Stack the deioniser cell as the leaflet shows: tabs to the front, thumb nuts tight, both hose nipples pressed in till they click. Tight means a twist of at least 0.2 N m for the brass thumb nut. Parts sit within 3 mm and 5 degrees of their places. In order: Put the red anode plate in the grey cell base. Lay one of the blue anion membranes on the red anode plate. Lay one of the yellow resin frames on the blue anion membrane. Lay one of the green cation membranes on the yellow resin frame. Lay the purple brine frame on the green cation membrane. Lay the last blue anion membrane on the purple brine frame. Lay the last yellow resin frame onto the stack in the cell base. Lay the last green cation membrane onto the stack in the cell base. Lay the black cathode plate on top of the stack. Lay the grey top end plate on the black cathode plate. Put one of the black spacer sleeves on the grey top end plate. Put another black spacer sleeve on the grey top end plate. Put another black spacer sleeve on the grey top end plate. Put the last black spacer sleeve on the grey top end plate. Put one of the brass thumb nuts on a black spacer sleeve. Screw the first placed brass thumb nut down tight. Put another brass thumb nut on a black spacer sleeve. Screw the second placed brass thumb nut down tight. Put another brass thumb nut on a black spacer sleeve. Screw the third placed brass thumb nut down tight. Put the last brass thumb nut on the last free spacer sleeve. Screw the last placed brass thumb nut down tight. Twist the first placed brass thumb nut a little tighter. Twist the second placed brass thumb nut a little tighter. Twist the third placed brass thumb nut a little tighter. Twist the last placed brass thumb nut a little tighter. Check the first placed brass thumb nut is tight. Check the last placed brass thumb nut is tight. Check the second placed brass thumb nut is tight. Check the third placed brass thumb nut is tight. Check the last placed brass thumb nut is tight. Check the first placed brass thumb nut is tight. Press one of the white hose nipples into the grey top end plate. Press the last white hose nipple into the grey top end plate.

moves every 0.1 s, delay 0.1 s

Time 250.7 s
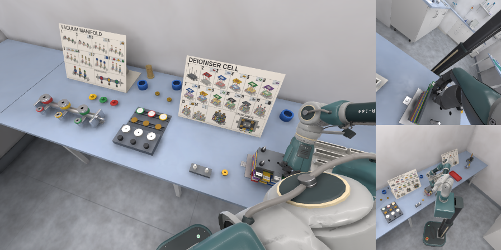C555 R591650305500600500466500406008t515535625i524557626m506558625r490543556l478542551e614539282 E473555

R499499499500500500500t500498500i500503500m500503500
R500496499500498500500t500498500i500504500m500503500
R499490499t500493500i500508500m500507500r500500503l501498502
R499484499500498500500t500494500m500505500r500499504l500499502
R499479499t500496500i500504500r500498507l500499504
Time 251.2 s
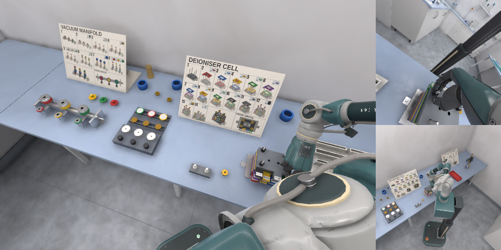C555 R591647305500600500468500405022t514528625i524565625m506565625r490542558l478541552e614537281 E473555

R499477499l500499503
R499475499r500500504l501498504
R499476499r500500502l501498503
R499484499r500500502l501499504
Rl501500502
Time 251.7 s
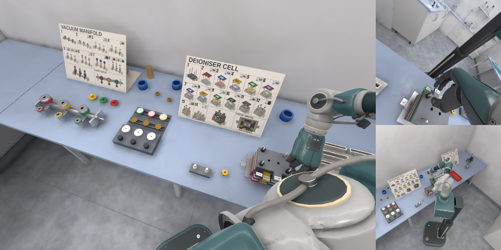C555 R591636305500600501468500405024t514527625i524566626m506566625r490541565l479539558e615531276 E473555

Rr500500501
Rl500500501
hold
hold
B501501501
B505506502
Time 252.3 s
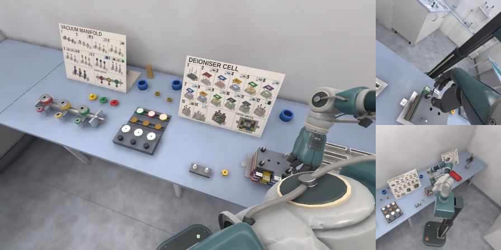C555 R591636305500600500468500405024t514527625i524566626m506566625r490541566l478539560e614531276 E473555

B512512505
B519520507
B525526510
B530532512
B535538515
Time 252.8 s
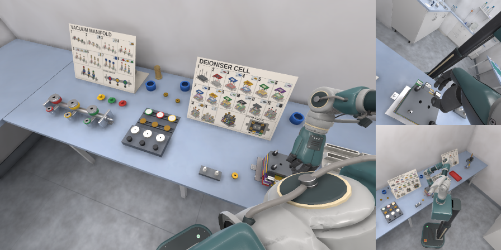C555 R590636305500600500468500405024t514527625i524566626m506566625r490541566l478539560e614531276 E473555

B539543517
B543547518
B546550519
B549553520
B551555522
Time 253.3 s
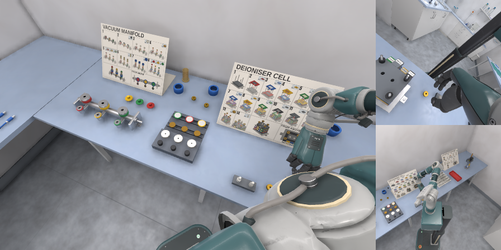C555 R591636305500600500468500405024t514527625i524566626m506566625r490541566l478539560e614531276 E473555

B552556522
B552557522
B551556521
B550555521
B547552520
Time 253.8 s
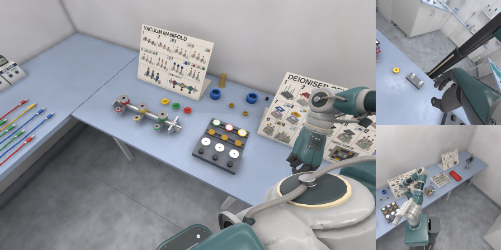C555 R591636305500600500468500405024t514527625i524566626m506566625r490541566l478539560e615531276 E473555

B545549519
B541545518
B538540516
B532535514
B527529511
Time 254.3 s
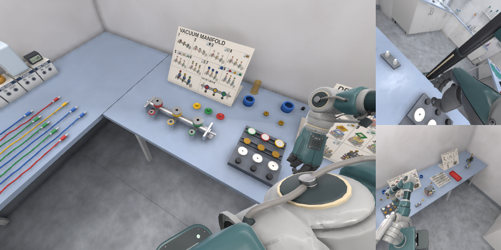C555 R591636305500600500468500405024t514527625i524566626m506566625r490541566l478539560e615531276 E473555

B521523509
B516516506
B509510503
hold
hold
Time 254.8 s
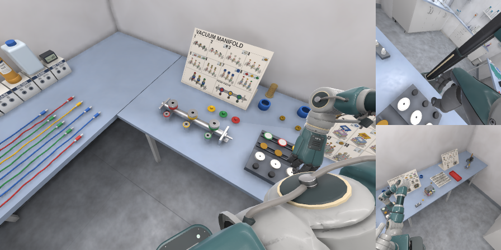C555 R592636305500600500468500405024t514527625i524566626m506566625r490541566l478539560e615531275 E473555

hold
hold
hold
R501499507500494500500
R506498515500487500500
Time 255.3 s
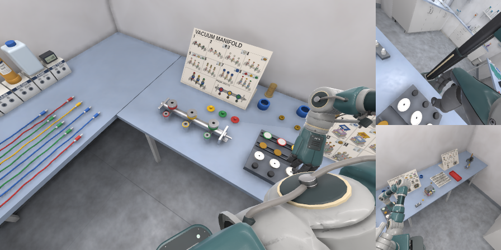C555 R591636306500600500471500404024t514527625i524566626m506566625r490541566l478539560e615531276 E473555

R511498524500480500500
R513498529500476499500
R514498533500472499500
R514498534500471499500
R515497534500470499500
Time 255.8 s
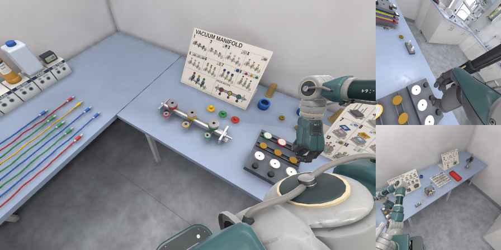C555 R598635320499600500512500401024t514527625i524566626m506566625r490541566l478539560e614539284 E473555

R516497534500470499500
R516497534500470499500
R516497534500470499500
R515497534501470499500
R516497535501470499500
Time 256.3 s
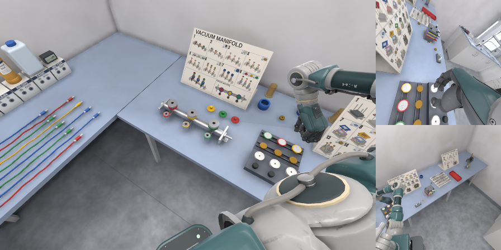C555 R606634338500600499560500420024t514527625i524566626m506566625r490541566l478539560e612546290 E473555

R517498536501470499500
R519498537500471499500
R521500538500473499500
R524501539501475500500
R526503537501480500500
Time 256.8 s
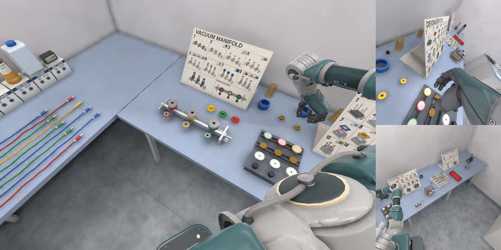C555 R616634357500600499590500456024t514527625i524566626m506566625r490541566l478539560e610552294 E473555

R527503534501486499500
R527505531501492499500
R527507529501496499500
R527507526501498500500
R526507523
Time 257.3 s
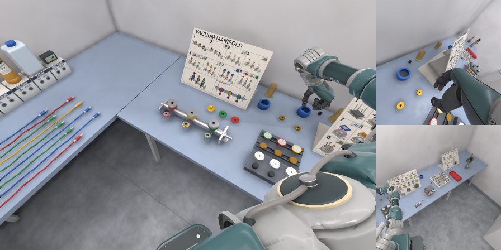C555 R630637373500600499595500469024t514527625i524566626m506566625r490541566l478539560e605563301 E473555

R524505517
R521504512
R517501506
R513500501
R510499497
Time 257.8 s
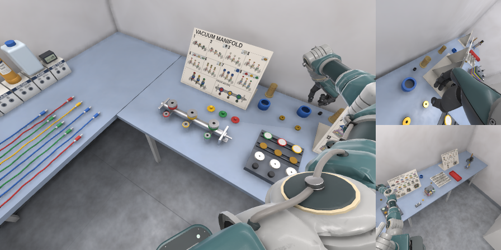C555 R640639379500600499595500469024t514527625i524566626m506566625r490541566l478539560e599569307 E473555

R508499497
R506499497
R504499497
R502499497
hold
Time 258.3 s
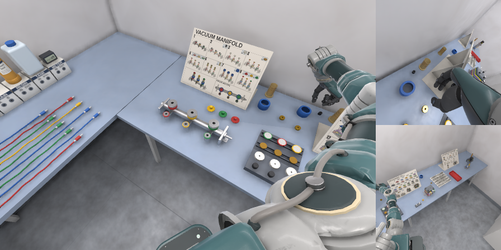C555 R643639379500600500595500470024t514527625i524566626m506566625r490541566l478539560e599569307 E473555

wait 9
R499498497
R499498496
hold
hold
hold
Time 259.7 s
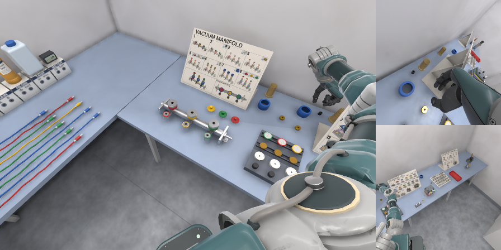C555 R643639378500600500595500469024t514527625i524566626m506566625r490541566l478539560e600568306 E473555

hold
R500498497 B499499500
R500498496 B499498502
R500499494500501500500 B498497504
R500499493 B498496505
R500499492500502500500 B497495506
R501498490 B496493508
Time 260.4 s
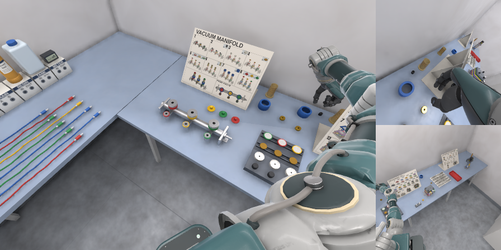C555 R644639377500600500595500469024t514527625i524566626m506566625r490541566l478539560e601567305 E473555

R501499489500502500500 B495492510
R502499488500502500500 B495491511
R502499487500503500500 B495490512
R501499486500503500500 B494489513
R501498485501503500500 B493488515
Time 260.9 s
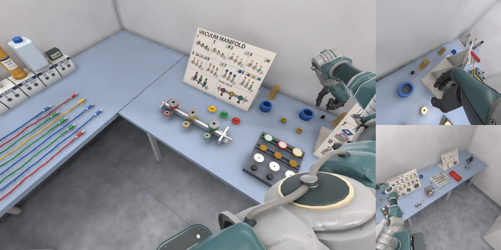C555 R645639372500600500594500465024t514527625i524566626m506566625r490541566l478539560e605564302 E473555

R501499484501503500500 B493488516
R502498483500503500500 B493487517
R501499482500503500500 B492486517
R501499482500504500500 B492485518
R502499481500504500500 B491485519
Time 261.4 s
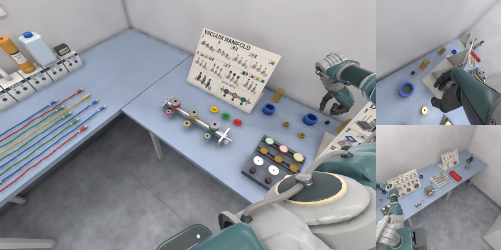C555 R646639365500600500592500460024t514527625i524566626m506566625r490541566l478539560e609558297 E473555

R501499481500504500500 B491484519
R500499480500504500500 B491484519
R501498480500504500500 B492484519
R500499480500504501500 B492484520
R499499481500504501500 B491484520
